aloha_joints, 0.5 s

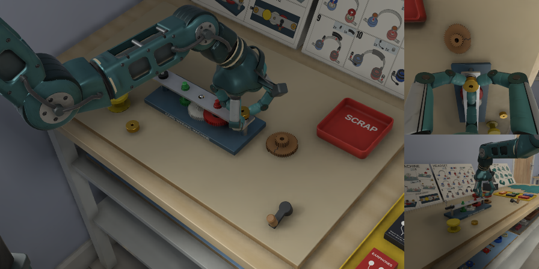R joints 47 14 79 -14 -56 -158, 368 -344 74, 0 0 -100, -42 91 0, 22, tips 0 -20 136, 17 10 135, -16 9 134. Torso joints 813. Base. Camera -441 -454 894, 67 16 -72, 13 -99 -9
[0.822, 0.246, 1.382, -0.247, -0.971, -2.758, 0.15, 0.000, -0.020, 0.136, 0.017, 0.010, 0.135, -0.016, 0.009, 0.134, 0.813, 0.000, 0.000, 0.000]

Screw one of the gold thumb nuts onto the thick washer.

[0.713, 0.441, 1.078, -0.703, -1.481, -1.595, 0.04, 0.000, -0.011, 0.131, 0.006, 0.004, 0.129, -0.006, 0.003, 0.128, 0.813, 0.000, 0.000, 0.000]
